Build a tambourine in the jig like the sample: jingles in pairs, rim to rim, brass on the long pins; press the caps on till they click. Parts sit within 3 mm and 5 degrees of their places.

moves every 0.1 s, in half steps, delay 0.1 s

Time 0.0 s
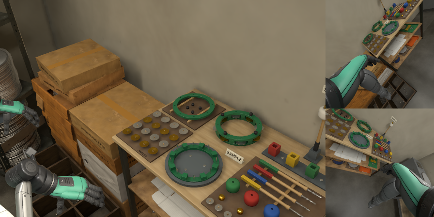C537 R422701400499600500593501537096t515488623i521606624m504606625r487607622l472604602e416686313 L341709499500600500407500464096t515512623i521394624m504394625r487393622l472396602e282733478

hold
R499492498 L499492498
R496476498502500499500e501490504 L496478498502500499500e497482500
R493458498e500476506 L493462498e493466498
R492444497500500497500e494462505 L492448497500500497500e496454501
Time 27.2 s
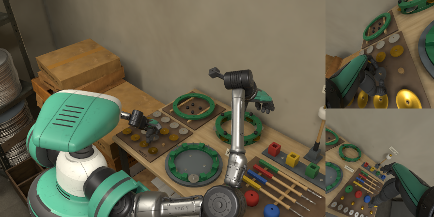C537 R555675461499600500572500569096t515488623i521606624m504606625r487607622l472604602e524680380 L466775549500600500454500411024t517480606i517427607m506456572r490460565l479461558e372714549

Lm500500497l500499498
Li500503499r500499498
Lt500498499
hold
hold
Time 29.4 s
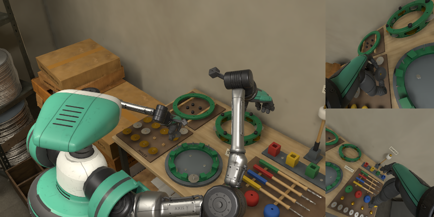C537 R555675461499600500573500569096t515488623i521606624m504606625r487607622l472604602e524680380 L493762539499600500454500411023t517480606i516427607m506456568r490459561l479460555e401712546

L581508468e578506462
L560512478e556506470
L536512487
L515510493
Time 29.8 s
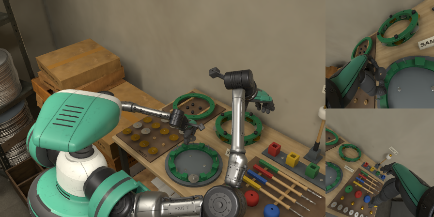C537 R555675461499600500573500569096t515488623i521606624m504606625r487607622l472604602e524680379 L511764532499600500454500411023t517480606i516427607m506456568r490459561l479460555e417713539

hold
hold
L498500501
hold
L500504500
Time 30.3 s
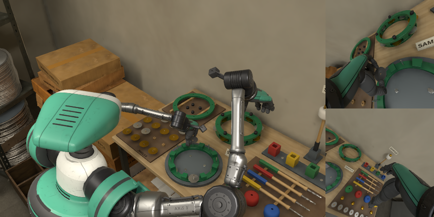C537 R555675461499600500572500569096t515488623i521606624m504606625r487607622l472604602e524680380 L512765532500600501454500411023t517480606i516427607m506456568r490459561l479460555e419713538

L499506498
L499512498
L500518500
L500524500
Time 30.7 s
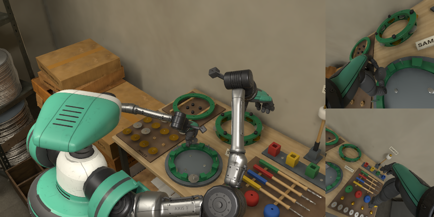C537 R555675461499600500572500569096t515488623i521606624m504606625r487607622l472604602e524680380 L512766532500600501454500411023t517480606i516427607m506456568r490459561l479460555e419714538

L500524500
L499524498
L499524498
hold
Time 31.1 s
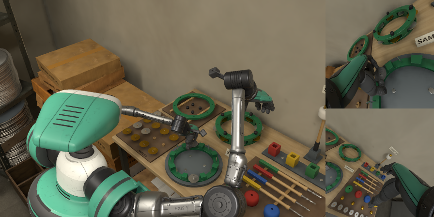C537 R555675461499600500573500569096t515488623i521606624m504606625r487607622l472604602e524680380 L512772532500600500453500411023t517480606i516427607m506456568r490459561l479460555e419717537

L500504500
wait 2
Lt500499500i500502500
Lt500499500i500501500
Lt500501500i500499500
